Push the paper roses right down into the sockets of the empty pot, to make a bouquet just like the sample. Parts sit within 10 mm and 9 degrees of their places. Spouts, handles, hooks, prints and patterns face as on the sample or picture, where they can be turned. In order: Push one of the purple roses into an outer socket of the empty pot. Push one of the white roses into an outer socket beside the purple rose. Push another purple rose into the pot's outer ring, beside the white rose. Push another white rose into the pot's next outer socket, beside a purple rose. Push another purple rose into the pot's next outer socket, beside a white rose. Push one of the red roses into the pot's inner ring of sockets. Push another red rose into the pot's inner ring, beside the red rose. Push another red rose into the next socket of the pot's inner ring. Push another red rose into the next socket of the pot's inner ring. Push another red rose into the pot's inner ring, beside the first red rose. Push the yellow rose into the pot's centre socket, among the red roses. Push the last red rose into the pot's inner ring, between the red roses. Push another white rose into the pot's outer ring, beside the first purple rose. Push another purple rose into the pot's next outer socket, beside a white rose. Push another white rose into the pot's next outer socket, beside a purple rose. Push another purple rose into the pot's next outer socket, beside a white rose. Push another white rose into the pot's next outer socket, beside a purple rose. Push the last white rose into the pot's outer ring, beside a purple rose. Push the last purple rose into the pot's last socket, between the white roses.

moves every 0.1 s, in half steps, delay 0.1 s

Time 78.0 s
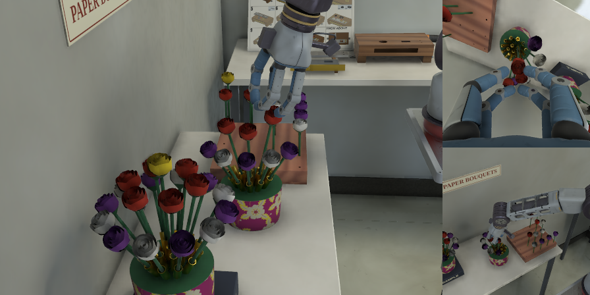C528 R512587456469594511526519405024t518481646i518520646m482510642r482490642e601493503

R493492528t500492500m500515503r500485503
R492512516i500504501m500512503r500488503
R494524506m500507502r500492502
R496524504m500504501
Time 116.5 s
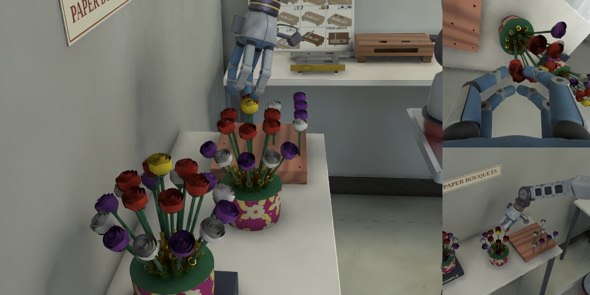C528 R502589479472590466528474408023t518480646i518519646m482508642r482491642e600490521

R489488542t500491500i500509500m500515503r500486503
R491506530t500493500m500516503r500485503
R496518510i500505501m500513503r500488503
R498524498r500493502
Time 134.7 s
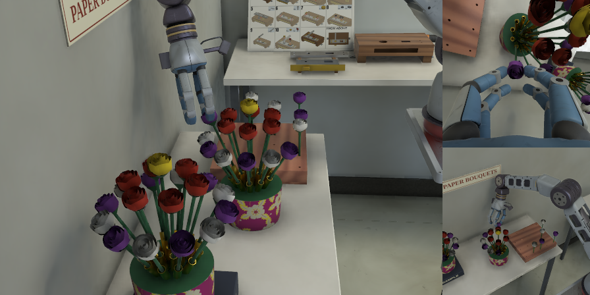C528 R480603478517592463519461410024t518479647i518519647m482520646r482482646e558517516

hold
hold
hold
R500502500t500502499i500496499m500498500r500501500
R500504498t500506498i500491497m500493498r500506498
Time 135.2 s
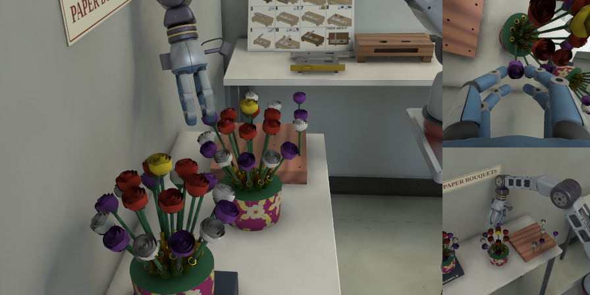C528 R480603478517592463519461410024t518479647i518519647m482520646r482482646e558517516

R502508498t500509497i500486495m500489496r500511496
R504508496t500510497m500490496r500511496
R506508498i500487496m500493498
R504508498
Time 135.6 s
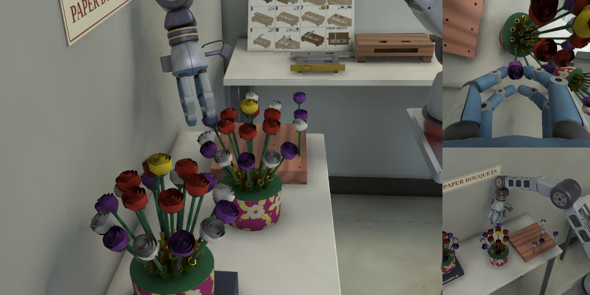C528 R480605478517592463519461410020t518481646i518517646m482509642r482492642e558517516

R502506498r500501500
Rm500499500
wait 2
R500500500t500504499i500495499
Rt500499500i500501500m500500499r500500499
R498498500m500501500r500499500
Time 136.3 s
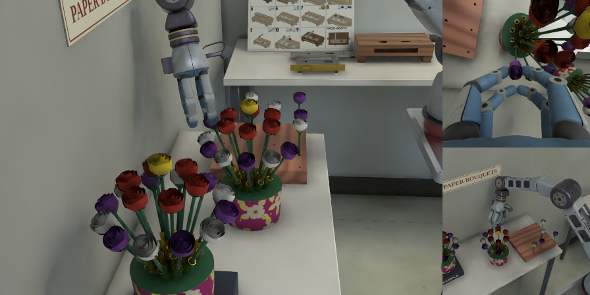C528 R480605477517592463519461410018t518482646i518516646m482508643r482493643e558517516

R496492502t500499500i500501500
R490476504t500499500i500501500m500502501r500498501
R486458502t500499500
R490456488t500495500i500505500m500506501r500494501
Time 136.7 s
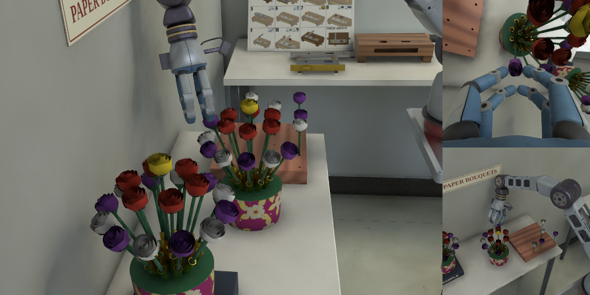C528 R479602478517592463519461410022t518480646i518518646m482509643r482492643e558517516

R500464474t500491500i500509500m500514502r500485502
R505486472m500515503r500484503
R508506482t500497500i500506500m500512502r500487502
R510520490m500507502r500492502
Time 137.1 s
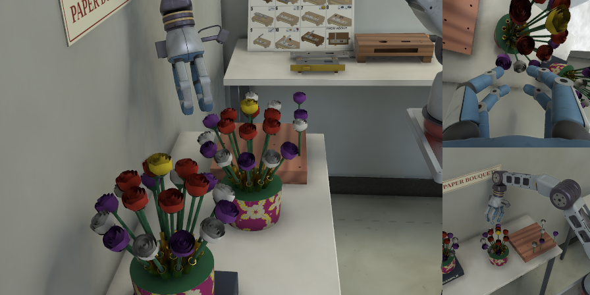C528 R479596474516592463519461410038t518472646i518526646m482522645r482478645e559516515

R510520492m500504501
R510522492
R510526492t500499501
R510522492r500499500
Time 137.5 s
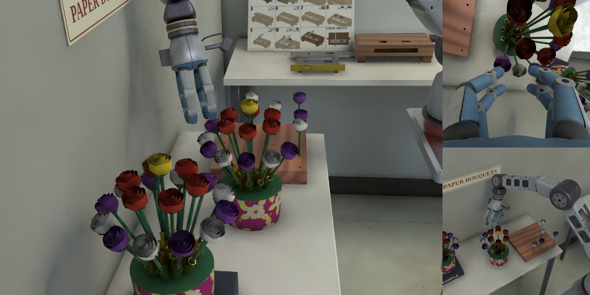C528 R481600472516592464519461410039t518473646i518528646m482527647r482473647e560516514

R506516494t501499501
R504510496
R504508498
hold
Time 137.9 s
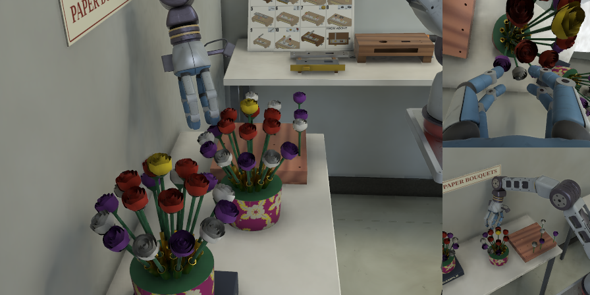C528 R482602472516592464520461410040t519472646i518528646m482527647r482472647e560516513

hold
R498494506
R496484518500500502500
R501480546502500504500
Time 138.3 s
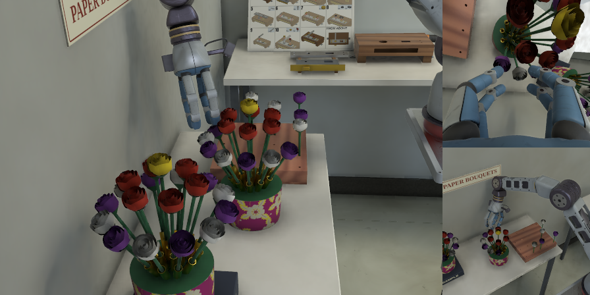C528 R482602472517592464520461410040t519471647i518528646m482527647r482472647e560516513

R509484574506500506500
R518492596508500508500
R526500602512500510500t499500500
R532506603512500512500
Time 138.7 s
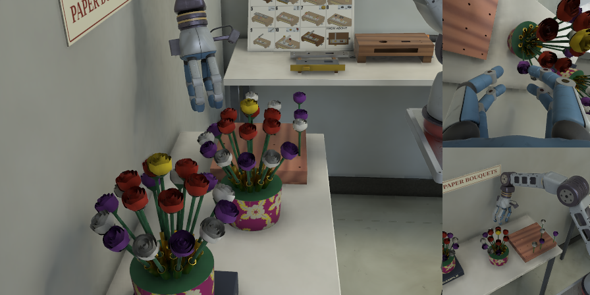C528 R484599488512594468521466409041t519471647i518528646m482527647r482472647e564511519

R534510601514498512500
R534514603516498512500
R534516601516498514500
R536518601516500514500
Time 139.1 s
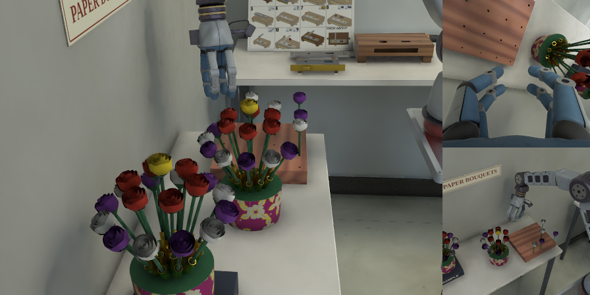C528 R490601509504597477525477406041t518471647i518528646m482527647r482472647e574503526

R536522599516500514500
R534526599516500512500
R536528597514498512500
R536532595514498512500
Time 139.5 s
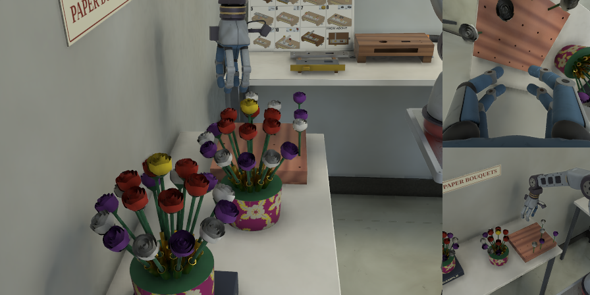C528 R497606530495599487527489404041t518471647i518528646m482527647r482472647e582497532

R534536593512500512500
R530544581510500508500
R523548564508500506500
R513546536
